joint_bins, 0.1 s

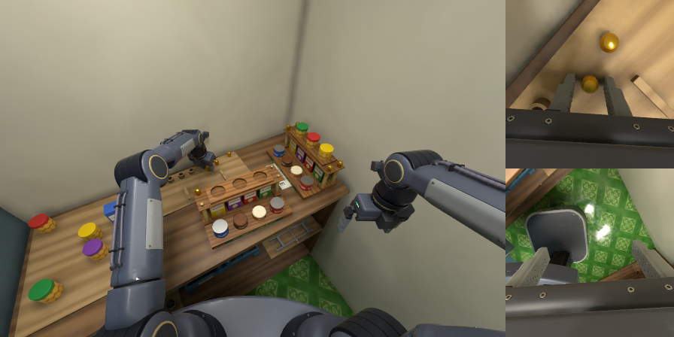R joints -22 -7 -23 120 -25 68 8, 310 -288 233, 0 0 -100, 0 -100 0, 110. L joints 5 69 2 44 -19 53 -17, 717 223 28, 24 -9 -97, -34 -94 0, 38. Torso joints 532. Base. Head 1 46. Camera 53 1 726, 69 1 -73, 1 -100 0

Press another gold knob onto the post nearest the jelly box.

128 128 128 128 128 128 128 255 128 128 128 128 128 128 128 0 128 128 128 128 128 128
